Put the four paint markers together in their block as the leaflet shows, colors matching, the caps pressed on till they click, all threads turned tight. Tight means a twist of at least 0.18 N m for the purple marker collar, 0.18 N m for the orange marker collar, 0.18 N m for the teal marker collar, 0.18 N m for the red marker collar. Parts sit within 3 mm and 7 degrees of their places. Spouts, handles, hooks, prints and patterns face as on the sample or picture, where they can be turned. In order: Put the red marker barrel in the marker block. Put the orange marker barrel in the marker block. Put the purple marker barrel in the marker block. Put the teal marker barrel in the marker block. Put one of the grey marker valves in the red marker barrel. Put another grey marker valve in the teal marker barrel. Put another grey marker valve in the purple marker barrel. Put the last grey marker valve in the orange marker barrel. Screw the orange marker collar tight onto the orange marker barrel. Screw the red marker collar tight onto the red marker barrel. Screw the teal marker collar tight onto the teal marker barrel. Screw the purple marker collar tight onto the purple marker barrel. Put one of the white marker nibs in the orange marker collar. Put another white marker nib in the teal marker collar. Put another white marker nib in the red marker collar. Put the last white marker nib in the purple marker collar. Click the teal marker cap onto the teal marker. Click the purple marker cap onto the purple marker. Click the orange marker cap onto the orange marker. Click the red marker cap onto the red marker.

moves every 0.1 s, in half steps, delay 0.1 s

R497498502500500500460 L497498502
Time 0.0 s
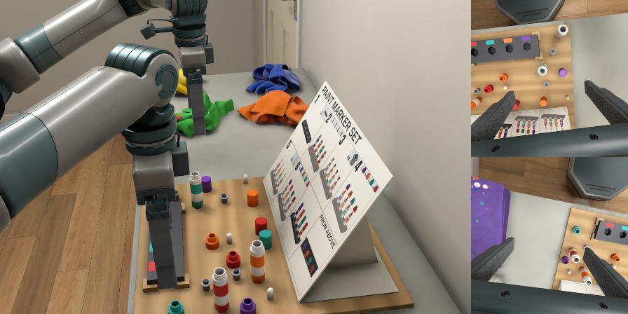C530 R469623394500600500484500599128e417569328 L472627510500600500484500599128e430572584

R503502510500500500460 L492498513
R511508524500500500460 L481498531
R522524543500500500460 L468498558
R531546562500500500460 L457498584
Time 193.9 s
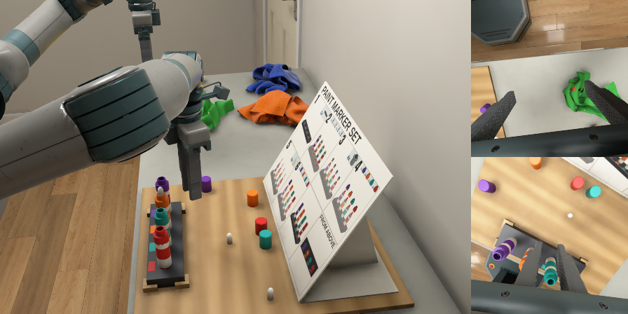C530 R474655472499600500550500413027e461569390 L435627584500600500484500599128e372590632

R583580481500456497500
R570576483500456497500
R552564486500456497500
R534550490502458499500
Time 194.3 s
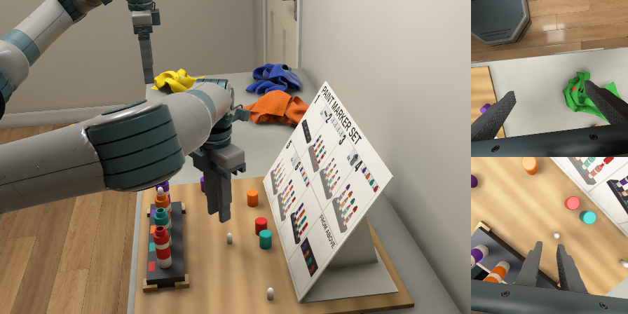C530 R485666470500600500567500426027e464576390 L435627584500600500484500599128e371590632

R518530494500470500500
hold
R502504499
hold
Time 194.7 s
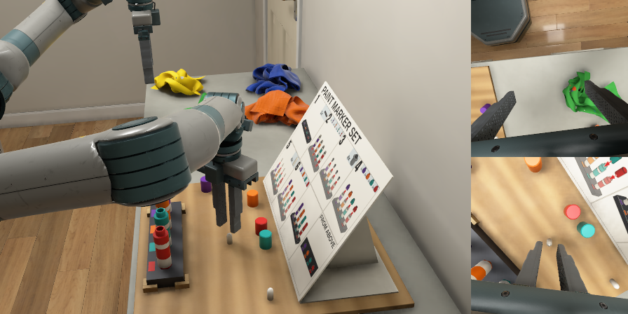C530 R488671469500600500578500437027e466582390 L435627584500600500484500599128e371590633

hold
hold
R499512498
R499524498
R499536498
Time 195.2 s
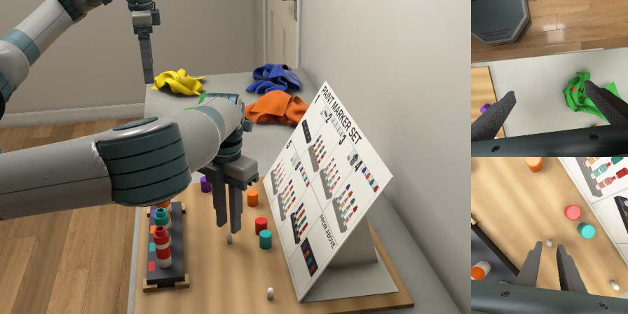C530 R488673470500600500578500437027e466583390 L434627584500600500484500599128e371590632

R499540498
R498532497
R498522497
hold
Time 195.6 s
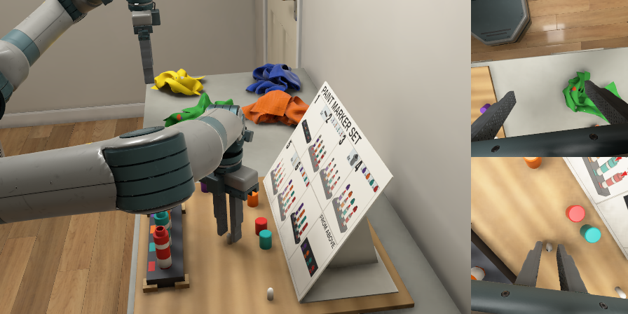C530 R488678469499600500578500437027e467586391 L435627584500600500484500599128e372590632

R499504498
hold
R499500498502500499473
hold
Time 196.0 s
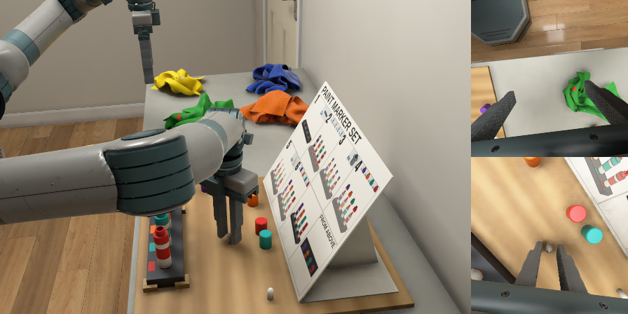C530 R488679470500600500578500437020e467587391 L435627584500600500484500599128e371590632

hold
hold
R498494497
R495476496
R489454496
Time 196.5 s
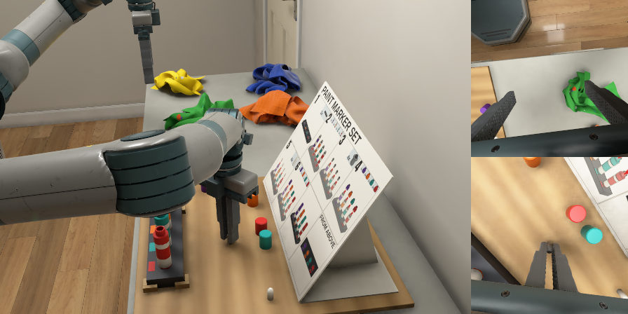C530 R488679469500600500578500437010e467587390 L435627584500600500484500599128e371590632

R470428493e485452489
R446412488
R421402481
R402400475
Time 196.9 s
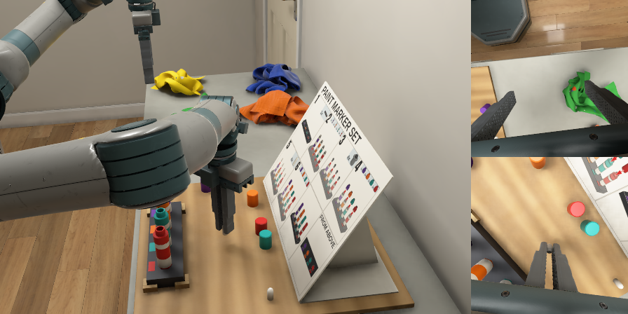C530 R484669469501600500578500437010e464578387 L435627584500600500484500599128e371590632

R390402472
R384408471
R389418470e463440470
R398434473
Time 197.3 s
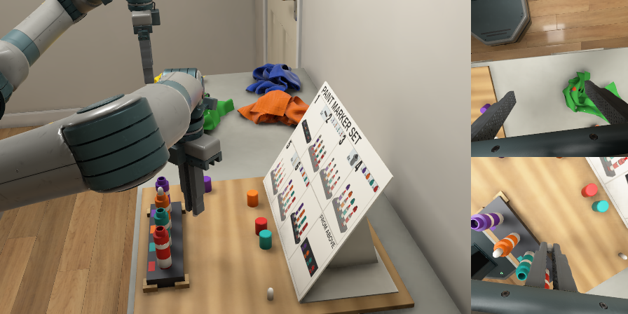C530 R467654465501600501578500437010e458568381 L434627584500600500484500599128e372590632

R423464480
R448492486
R471508491
hold
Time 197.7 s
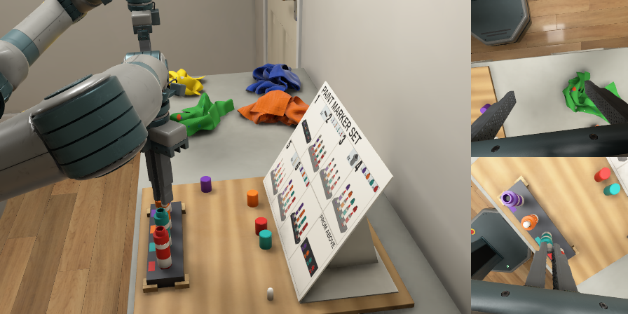C530 R456648462500600500578500437010e455564378 L434627584500600500484500599128e372590632

R493504498
hold
hold
hold
